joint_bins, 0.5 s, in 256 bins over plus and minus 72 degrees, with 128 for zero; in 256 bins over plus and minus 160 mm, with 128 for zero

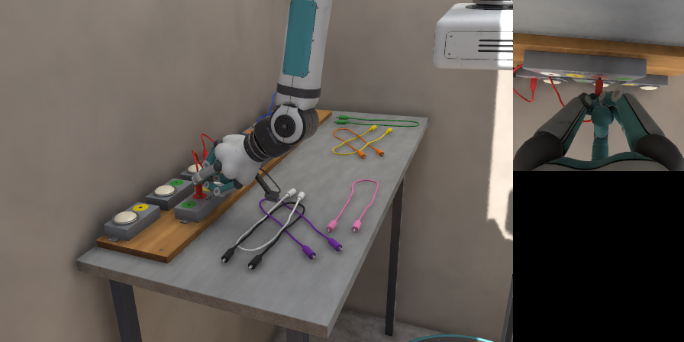R joints -43 64 107 49 -48 -49, 583 297 74, 82 -1 -58, 45 64 62, 23, tips 0 22 114, -5 5 130, 0 12 144, 16 -17 84, -11 1 145. Torso joints 884. Base. Camera 78 1074 473, 41 -83 -38, -91 -42 -5

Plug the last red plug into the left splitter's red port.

127 131 126 129 128 128 16 128 128 128 128 128 128 128 128 128 128 128 128 128 128 128 128 128 128 128
